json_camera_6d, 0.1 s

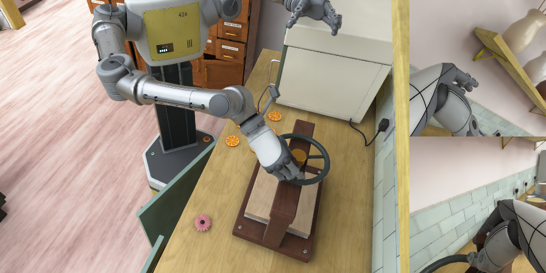R 232 86 702, 70 55 45, 1 63 -77, 9, tips 15 31 134, 17 63 135, 7 49 68, -11 45 63. L 303 -320 803, -30 78 -55, -94 -15 30, 104, tips 9 10 133, 25 -112 135, 6 -113 135, -11 -113 131. Camera 1801, -2 -65 -76
{"right": {"position": [0.232, 0.086, 0.702], "rotation": [0.710, -0.549, -0.441, 0.009, 0.634, -0.774], "gripper": 0.009, "thumb": [0.015, 0.031, 0.134], "index": [0.017, 0.063, 0.135], "middle": [0.007, 0.049, 0.068], "ring": [-0.011, 0.045, 0.063]}, "left": {"position": [0.303, -0.320, 0.803], "rotation": [-0.150, -0.603, -0.783, -0.942, -0.152, 0.297], "gripper": 0.104, "thumb": [0.009, 0.010, 0.133], "index": [0.025, -0.112, 0.135], "middle": [0.006, -0.113, 0.135], "ring": [-0.011, -0.113, 0.131]}}

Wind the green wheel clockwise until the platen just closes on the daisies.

{"right": {"position": [0.220, 0.069, 0.683], "rotation": [0.710, -0.550, -0.440, 0.010, 0.633, -0.774], "gripper": 0.028, "thumb": [0.013, 0.019, 0.134], "index": [0.016, 0.079, 0.134], "middle": [0.007, 0.047, 0.077], "ring": [-0.011, 0.043, 0.070]}, "left": {"position": [0.303, -0.321, 0.804], "rotation": [-0.152, -0.603, -0.783, -0.942, -0.151, 0.299], "gripper": 0.104, "thumb": [0.009, 0.010, 0.133], "index": [0.025, -0.112, 0.135], "middle": [0.006, -0.113, 0.135], "ring": [-0.011, -0.113, 0.131]}}
